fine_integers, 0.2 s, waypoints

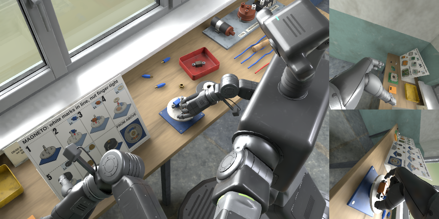R 335 -156 64, 56 -18 -81, 34 94 2, 50, tips 14 2 124, 15 92 125, 6 44 68, -10 41 60, -22 41 54. L 375 479 462, 76 -1 -65, 11 -98 14, 96, tips 15 12 123, 21 -106 124, 4 -106 125, -13 -107 122, -28 -104 102. Base. Camera -7 601 1237, 30 -50 -81, -87 -49 -2
33471,-15644,6353,4379,24786,-1140,5049,1442,225,12438,1478,9183,12539,632,4366,6832,-975,4133,5975,-2207,4118,5449,37530,47937,46180,27709,2518,12711,9600,1501,1197,12309,2112,-10564,12424,395,-10617,12530,-1256,-10691,12154,-2815,-10438,10222,0,0,0

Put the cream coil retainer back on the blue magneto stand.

33474,-15620,6369,4381,24785,-1133,5115,1439,212,12434,1485,9169,12535,633,4369,7372,-976,3947,6400,-2107,3950,5819,37530,47946,46187,27715,2524,12696,9600,1500,1195,12310,2112,-10563,12425,394,-10616,12531,-1257,-10692,12153,-2816,-10437,10222,-1,14,2
